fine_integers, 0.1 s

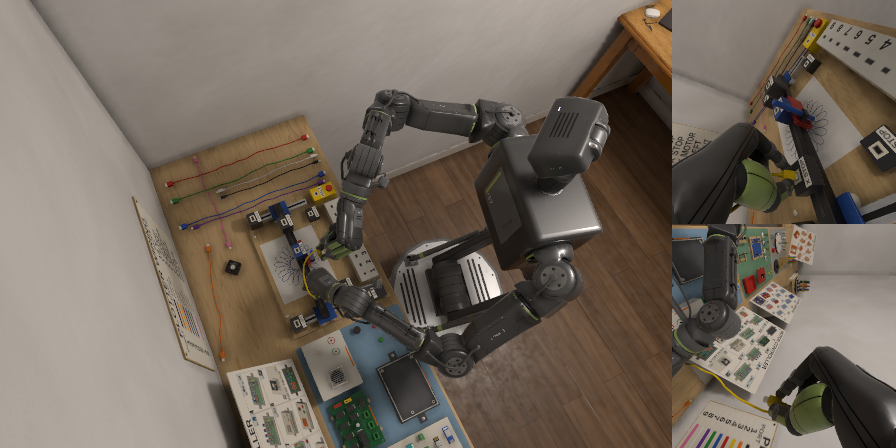R 583 84 441, 74 20 -64, -25 97 0, 1, tips 17 33 125, 16 56 127, 7 44 66, -10 42 59, -22 41 54. L 607 78 101, 34 6 -94, -34 94 -6, 0, tips 11 -37 123, 16 -58 126, 7 -45 63, -10 -43 56, -22 -41 51. Base. Camera 645 416 1424, -9 -37 -92, -98 17 3
58262,8352,44077,-2878,22490,1402,147,1667,3347,12496,1587,5585,12672,672,4403,6620,-972,4216,5918,-2189,4101,5353,60675,7839,10074,-4979,27412,-41,0,1130,-3736,12313,1571,-5760,12596,652,-4515,6267,-990,-4291,5559,-2171,-4146,5083,0,0,0

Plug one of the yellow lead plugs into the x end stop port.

58329,8373,44051,-2880,22503,1393,31,1567,4147,12196,1696,4784,12455,672,4403,6676,-973,4214,5925,-2165,4102,5360,60341,8136,9069,-5162,27497,55,43,1745,-5713,11585,2078,-3325,11545,646,-4436,6299,-1023,-4234,5577,-2105,-4065,5135,1,-2,4
